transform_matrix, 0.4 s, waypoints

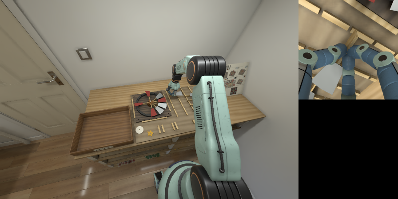R 594 -131 913, 0 -1 -100, 100 2 0, 0, tips 0 -10 146, 5 3 146, -5 3 145. Base. Head -12 50. Camera 45 194 1561, 63 -13 -77, -21 -98 0
matrix: -0.018 1.000 -0.003 0.594 1.000 0.018 -0.006 -0.131 -0.006 -0.003 -1.000 0.913; gripper: 0.000; thumb: 0.000 -0.010 0.146; index: 0.005 0.003 0.146; middle: -0.005 0.003 0.145
base: 0.000 0.000 0.000
head: -0.209 0.873

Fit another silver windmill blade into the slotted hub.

matrix: -0.441 0.898 -0.003 0.599 0.898 0.441 -0.006 -0.051 -0.004 -0.005 -1.000 0.956; gripper: 0.031; thumb: 0.000 0.014 0.130; index: -0.024 -0.014 0.119; middle: 0.023 -0.013 0.119
head: -0.206 0.871
